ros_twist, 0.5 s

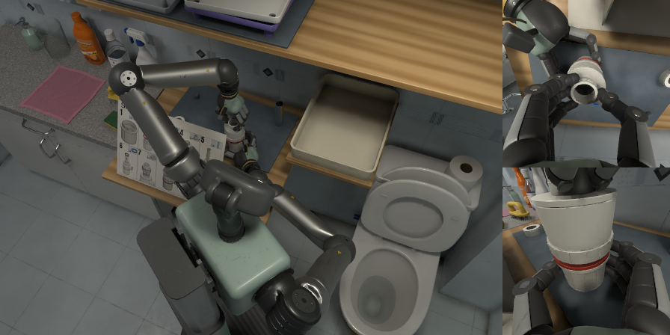R 331 445 47, 24 95 -21, 97 -25 1, 61, tips 0 -44 145, 23 38 147, 0 35 146, -23 34 146. L 327 455 152, 0 -1 -100, -53 85 -1, 35, tips 0 24 144, 23 -19 145, 0 -29 147, -23 -19 145. Base. Camera -128 -430 1339, 28 48 -83, 83 -56 -4

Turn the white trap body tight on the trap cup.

right_twist: {linear: {x: 0.000, y: 0.000, z: 0.000}, angular: {x: 0.00, y: 0.00, z: 0.00}}
right_gripper: {position: 0.045}
right_thumb: {thumb_x: 0.000, thumb_y: 0.000, thumb_z: 0.000}
right_index: {index_x: 0.000, index_y: 0.000, index_z: 0.000}
right_middle: {middle_x: 0.000, middle_y: 0.000, middle_z: 0.000}
right_ring: {ring_x: 0.000, ring_y: 0.000, ring_z: 0.000}
left_twist: {linear: {x: 0.004, y: 0.000, z: -0.001}, angular: {x: 0.01, y: -0.01, z: -2.02}}
left_gripper: {position: 0.020}
left_thumb: {thumb_x: 0.000, thumb_y: 0.000, thumb_z: 0.000}
left_index: {index_x: 0.000, index_y: 0.000, index_z: 0.000}
left_middle: {middle_x: 0.000, middle_y: 0.000, middle_z: 0.000}
left_ring: {ring_x: 0.000, ring_y: 0.000, ring_z: 0.000}
cmd_vel: {linear: {x: 0.000, y: 0.000}, angular: {z: 0.000}}
